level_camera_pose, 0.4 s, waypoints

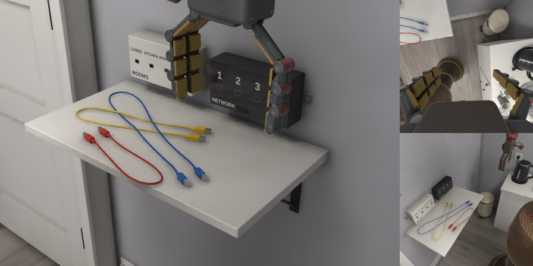R 32 282 568, 0 100 0, 70 0 -72, 132. Camera 582, 0 48 88, 100 0 0
R508571392500600500570500428132

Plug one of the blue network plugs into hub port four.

R508594393500600500568500426132
